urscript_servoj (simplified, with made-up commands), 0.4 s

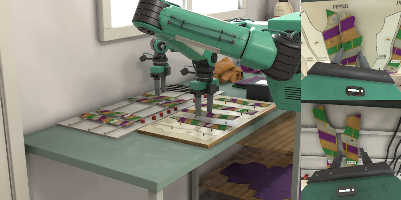R joints 90 23 -97 69 -88 83 -143, 722 -143 45, 0 0 -100, 14 -99 0, 56. L joints 111 22 -120 125 94 -62 79, 412 58 44, 1 0 -100, -31 -95 -1, 48. Torso joints 503. Base. Camera -311 1580 532, 52 -82 -25, -85 -53 -2
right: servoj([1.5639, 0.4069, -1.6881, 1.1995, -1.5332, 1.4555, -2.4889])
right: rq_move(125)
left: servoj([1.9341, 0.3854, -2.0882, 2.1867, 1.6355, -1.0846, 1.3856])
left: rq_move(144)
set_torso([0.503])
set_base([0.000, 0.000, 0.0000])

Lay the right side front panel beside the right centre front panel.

right: servoj([1.5494, 0.4062, -1.6926, 1.1992, -1.5418, 1.4411, -2.4874])
left: servoj([1.9262, 0.3852, -2.0951, 2.1887, 1.6221, -1.0798, 1.3917])
left: rq_move(155)
set_base([0.000, 0.000, 0.0001])
